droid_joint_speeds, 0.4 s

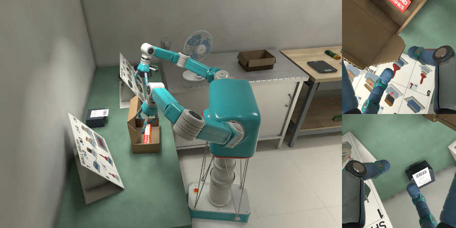R joints 89 54 -47 76 92 -98 10, 575 -235 256, 25 24 -94, 80 49 34, 36, tips 0 -25 123, 97 0 108, 0 25 123, -96 0 108. L joints 128 66 -98 107 113 -72 64, 466 174 264, 32 -12 -94, -95 -3 -32, 31, tips 0 25 122, 95 0 109, 0 -20 121, -94 0 109. Torso joints 390. Base. Camera 220 1138 1045, 9 -79 -60, -99 -10 -2

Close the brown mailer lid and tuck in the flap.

[0.23, -0.36, -0.09, -0.20, -0.08, -0.02, 0.19, 0.72, 0.000, 0.000, 0.000, 0.000, 0.000, 0.000, 0.000, 0.000, 0.000, 0.000, 0.000, 0.000, -0.16, 0.03, 0.05, -0.54, 0.13, -0.14, -1.10, 0.71, 0.000, 0.013, 0.008, 0.010, 0.000, -0.010, 0.000, -0.032, 0.012, -0.009, 0.000, -0.008, -0.001, 0.000, 0.000, 0.000]
